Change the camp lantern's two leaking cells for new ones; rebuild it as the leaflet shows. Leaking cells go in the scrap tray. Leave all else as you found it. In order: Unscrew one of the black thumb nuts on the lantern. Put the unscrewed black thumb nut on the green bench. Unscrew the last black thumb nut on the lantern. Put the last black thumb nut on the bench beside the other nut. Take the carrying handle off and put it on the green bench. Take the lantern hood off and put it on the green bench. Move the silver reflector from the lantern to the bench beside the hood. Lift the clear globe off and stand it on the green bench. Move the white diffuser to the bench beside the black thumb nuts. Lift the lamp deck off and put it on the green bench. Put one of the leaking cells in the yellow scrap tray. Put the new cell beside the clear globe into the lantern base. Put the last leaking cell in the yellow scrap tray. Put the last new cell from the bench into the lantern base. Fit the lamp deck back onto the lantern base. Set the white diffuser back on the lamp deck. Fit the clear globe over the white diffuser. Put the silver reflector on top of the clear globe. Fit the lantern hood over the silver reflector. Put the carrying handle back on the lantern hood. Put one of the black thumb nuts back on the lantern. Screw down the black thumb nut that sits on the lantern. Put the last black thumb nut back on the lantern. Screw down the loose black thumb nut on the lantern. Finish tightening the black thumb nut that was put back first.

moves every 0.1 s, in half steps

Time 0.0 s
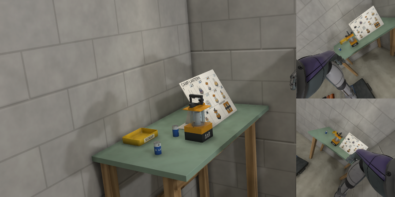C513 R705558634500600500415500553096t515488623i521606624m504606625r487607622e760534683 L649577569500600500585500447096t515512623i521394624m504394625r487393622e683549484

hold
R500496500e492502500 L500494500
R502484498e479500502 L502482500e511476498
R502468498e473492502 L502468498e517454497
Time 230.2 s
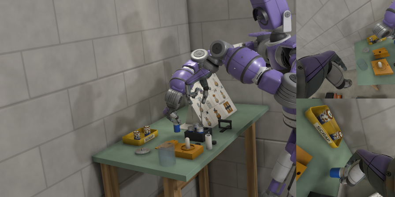C513 R526635688542582539433500574015t515526625i515568626m507543564r490542557e564561701 L543584582499600501598501480020t515477624i515428626m506457574r490459566e617570532

R540410486500468500500t501518495i502483495r500501499
R546404483500466500500t502520494i503481494m500501499
R549400482500464498500t502521494i503480494e514408532
R551398482500462498500t502520494e520398523
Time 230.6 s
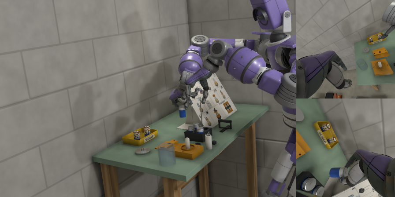C513 R535614685530582548415499553015t516526624i516568626m507545563r490543556e566544711 L543584582499600501598501480020t515477624i515428626m506457574r490459566e617570532

R550400484500464498500e527398516
R550400484500464498500e533408519
R551402482500464498500e539412517 Le500500500
R551400482500464498500e548408514
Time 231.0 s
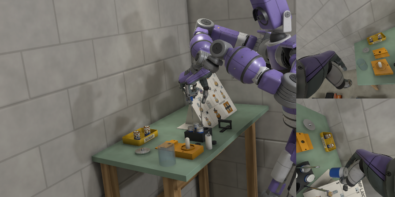C513 R544595682517582554405499531015t516526624i515568626m507545563r490543556e573523715 L543584582499600501598501480020t515477624i515428626m506457574r490459566e617570532

R550402484500464498500
R550406484500464498500
R548426486500470498500
R544454485500476498500
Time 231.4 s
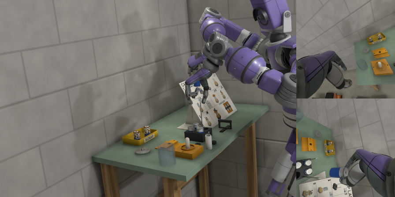C513 R556575678501582557400499503015t516526624i515568626m507545563r490543556e583510721 L543584582499600501598501480020t515477624i515428626m506457574r490459566e617570532

R533498487500480498500
R522540490500482498500
R513576497500488498500
R506600499e461538471
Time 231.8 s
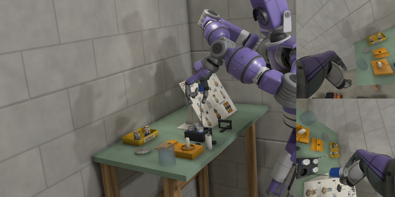C513 R560586677496582557400500492015t516526624i515568626m507545563r490543556e581512720 L543584582499600501598501480020t515477624i515428626m506457574r490459566e617570532

R502608500500500500500
R500608498
R500610498
R500608500
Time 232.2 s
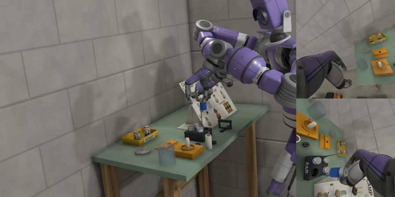C513 R560609677496582558400500493015t516526624i515568626m507545563r490543556e571525711 L543584582499600501598501480020t515477624i515428626m506457574r490459566e617570532

R500604500e467582475
R502598500e474584478
R500574500
R500550500
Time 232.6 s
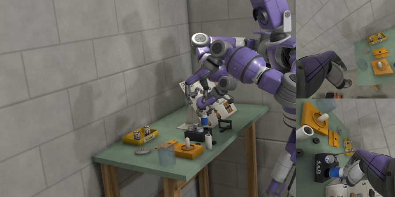C513 R560628677496582558400500492015t516526624i515568626m507545563r490543556e565541706 L543584582499600501598501480020t515477624i515428626m506457574r490459566e617570532

R500526500
R500508500
hold
hold
R504502501502500500500
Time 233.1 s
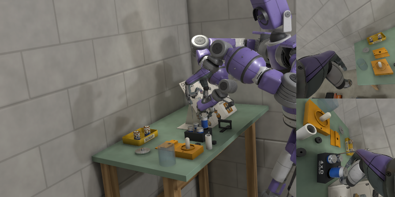C513 R560631677496582557400500492015t516526624i515568626m507545563r490543556e565544705 L543584582499600501598501480020t515477624i515428626m506457574r490459566e617570532

R506506499504500501500
R506514499
R502524500
R500536500
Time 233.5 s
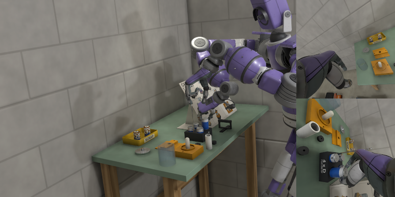C513 R561633677495581559400500492015t516527624i515568626m507545563r490543556e564546703 L543584582499600501598501480020t515477624i515428626m506457574r490459566e617570532

R500546500
R500538500
R502524498
R502512498
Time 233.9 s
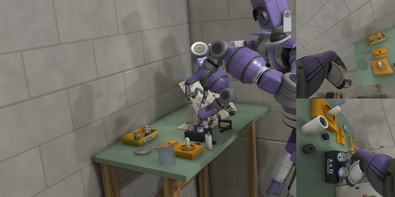C513 R561642677495581559400500492015t516527624i515568626m507545563r490543556e564552701 L543584582499600501598501480020t515477624i515428626m506457574r490459566e617570532

hold
hold
R500502500t501515496i502485496
Rt500505499i500495499
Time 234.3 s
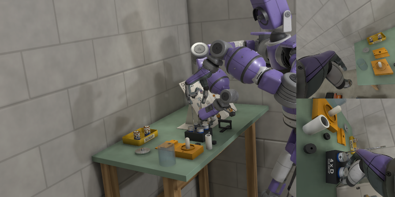C513 R561642677495581559400500492015t516527624i515568626m507545563r490543556e564553701 L543584582499600501598501480020t515477624i515428626m506457574r490459566e617570532

Rt500499500i500501500
hold
Rt501498500i501501500
Rt501498500i501502500
Rt500494500i500505500m500500502r500499501
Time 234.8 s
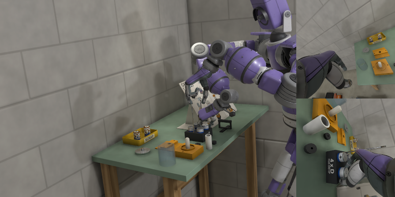C513 R561642677495581559400500492020t516523624i515572626m507545563r490543556e564553701 L543584582499600501598501480020t515477624i515428626m506457574r490459566e617570532

Rt500494500i500506500m500499506r500499505
Ri500503500r500498506
Rt500498500m500500506r500498506
Rm499500505r500499505
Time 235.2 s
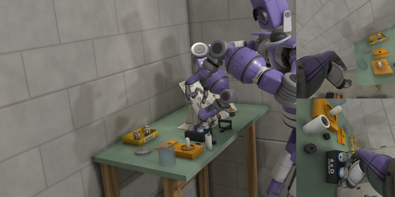C513 R561642677495581559400500492027t516518624i515576626m507544570r490540563e564553701 L543584582499600501598501480020t515477624i515428626m506457574r490459566e617570532

Rm499500504
R500496500m500500503
R500480500r500500501
R500460500t500499500i500501500
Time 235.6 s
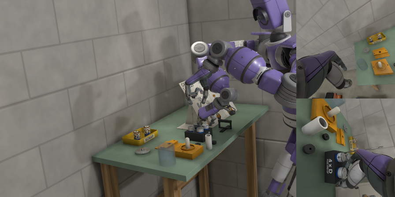C513 R561639677495581558400500492027t516518624i515576626m506544574r490540566e564552702 L543584582499600501598501480020t515477624i515428626m506457574r490459566e617570532

R500434500
R500412500
R500402500
R500396500
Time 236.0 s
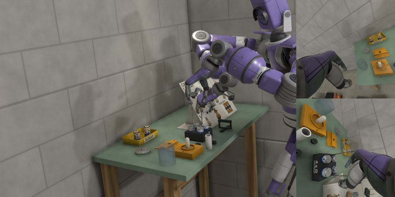C513 R561620677495581558400500492028t516517624i515577626m506544574r490540566e566538707 L543584582499600501598501480020t515477624i515428626m506457574r490459566e617570532

R500398500
R500396502
R497398505500502500500
R494396511495502503500
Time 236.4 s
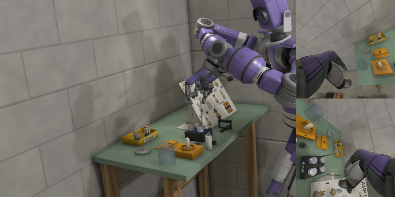C513 R561597677495582558400499493028t516517624i515577626m506544574r490540566e573523715 L543584582499600501598501480020t515477624i515428626m506457574r490459566e617570532

R487400522486504507500
R483402533480504508500
R476406546478506510500
R470414557479506512500
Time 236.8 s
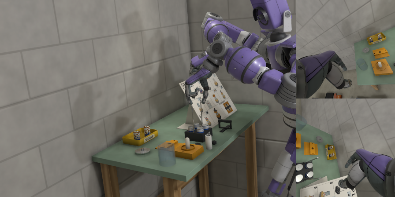C513 R556576685491589545400492497028t516517624i515577626m506544574r490540566e587516735 L543584582499600501598501480020t515477624i515428626m506457574r490459566e617570532

R464424564479506514500
R461430567479506514500e567548590
R458436571479506514500e556564575
R458438573479506514500e550568564
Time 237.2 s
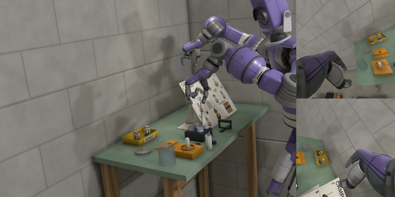C513 R547561699483594530402482503028t516517624i515577626m506544574r490540566e602526755 L543584582499600501598501480020t515477624i515428626m506457574r490459566e617570532

R460436575481506514500e545560548
R460436575481506514500e541550537
R460438573481506514500e533542527
R458438573480506516500
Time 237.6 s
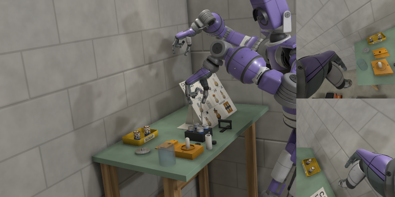C513 R538547715475595516404473511028t516517624i515577626m506544574r490540566e610537763 L543584582499600501598501480020t515477624i515428626m506457574r490459566e617570532

R458444571480506516500
R464450564483504515500
R473470550490504510500
R484488529497502505500
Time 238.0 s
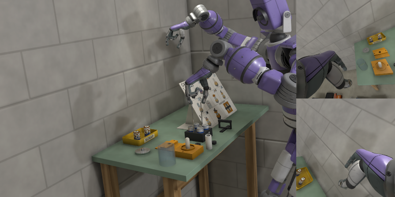C513 R531539727467594507407467517028t516517624i515577626m506544574r490540566e615541766 L543584582499600501598501480020t515477624i515428626m506457574r490459566e617570532

R491498514
R497500505500500502500
hold
hold
hold
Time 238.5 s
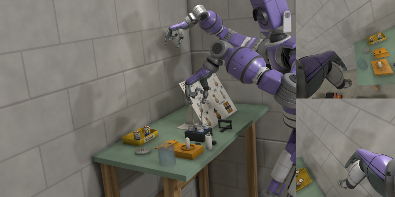C513 R530539729466594506408466517028t516517624i515577626m506544574r490540566e615542766 L543584582499600501598501480020t515477624i515428626m506457574r490459566e617570532

B499501495
B498502480
R500500498 B497504463
B496505453
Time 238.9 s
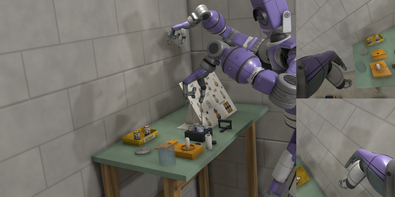C513 R536539735467594508409466522028t516517624i515577626m506544574r490540566e623542768 L540584588499600501597501475020t515477624i515428626m506457574r490459566e611570533

B495505453
B496503465
B498501484
hold
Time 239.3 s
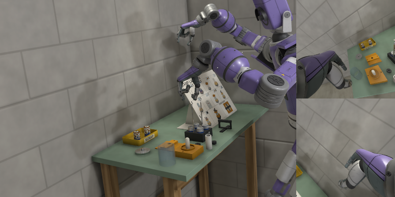C513 R548538746467594512412465532028t516517624i515577626m506544574r490540566e638542770 L537584600499600501593501465020t515477624i515428626m506457574r490459566e601570538

hold
hold
hold
hold
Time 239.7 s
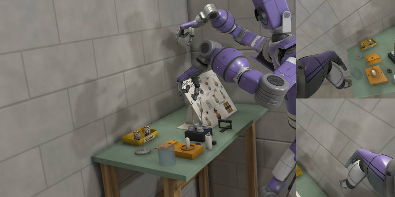C513 R547539745468594512412466532028t516517624i515577626m506544574r490540566e637542770 L537584599499600501594501465020t515477624i515428626m506457574r490459566e601570538

hold
hold
R500502500 L500502500
R498514500500500498500e490518500 L500514500500500498500e495520503
R494532501e479544502 L498534500e489548506
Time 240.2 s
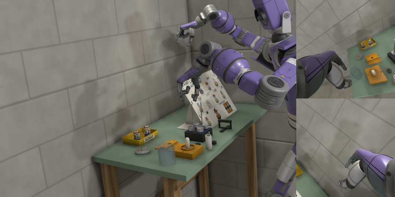C513 R547541745468594512411466531028t516517624i515577626m506544574r490540566e636543770 L537586599500600501594500465020t515477624i515428626m506457574r490459566e601571538

R494550501e475566501 L498550502e484568507
R498552500500500500500e481568502 L498550500500500500500e485570505
R502552500e483568503 L502552500e487570503
R502544500e484562501 L502546500e487562503
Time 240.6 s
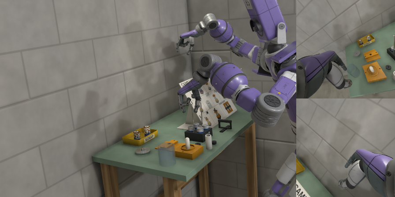C513 R546553746469594512411467532028t516517624i515577626m506544574r490540566e632558770 L537598599501600501594500465020t515477624i515428626m506457574r490459566e598587539

R502540500e485558501 L500540500e487556503
R502540500e485558501 L500540500e487556505
R502538500e484558501 L500536500e489554506
R504530499500500502500e482552498 L500528500500500502500e489548506
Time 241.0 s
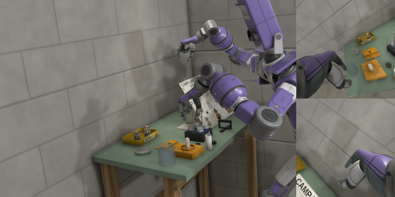C513 R547561746468594512411466532028t516517624i515577626m506544574r490540566e629570770 L537606599500600501594500465020t515477624i515428626m506457574r490459566e596599540

R502518498e478544497 L500518500e487538505
R502504500e482526496 L502504500e491522504
hold
R500500500
